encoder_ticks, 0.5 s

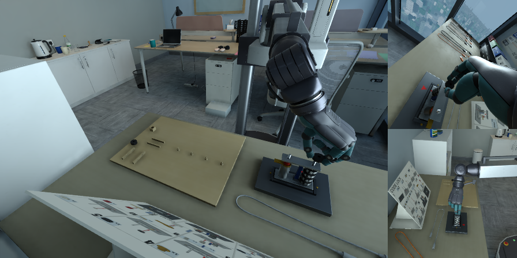R joints -7 86 203 37 -79 -81, 722 200 127, -1 0 -100, 10 99 0, 17, tips 15 31 122, 24 64 122, 7 62 123, -8 29 64, -17 31 56. Torso joints 690. Base. Camera 1119 88 443, -70 -40 -59, -46 89 -6
1965,3031,203,2465,1144,1123,17,15,31,122,24,64,122,7,62,123,-8,29,64,-17,31,56,690,0,0,2048

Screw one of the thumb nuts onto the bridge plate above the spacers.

1969,3030,200,2469,1152,1112,2,15,42,119,23,59,121,6,56,120,-9,28,63,-17,31,58,690,0,0,2048
